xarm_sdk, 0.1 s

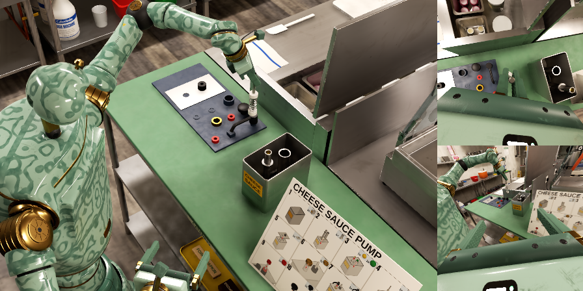R 436 -248 351, 17 97 -19, 98 -16 11, 110. L 530 448 285, 45 16 -88, 32 -95 -1, 9. Base. Camera 641 -960 1450, -11 69 -72, 99 15 -1
right.set_servo_cartesian([436.3, -248.4, 351.1, 151.0, -77.3, 109.4])
right.set_gripper_position(850)
left.set_servo_cartesian([529.6, 448.3, 284.9, -179.6, -28.5, 18.4])
left.set_gripper_position(70)
base.move(0.0, 0.0, 0.0)

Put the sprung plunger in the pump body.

right.set_servo_cartesian([436.2, -248.7, 351.0, 150.9, -77.4, 109.5])
left.set_servo_cartesian([554.0, 404.0, 302.3, -180.1, -28.7, 13.2])
left.set_gripper_position(0)
base.move(-0.1, -0.1, 0.0)
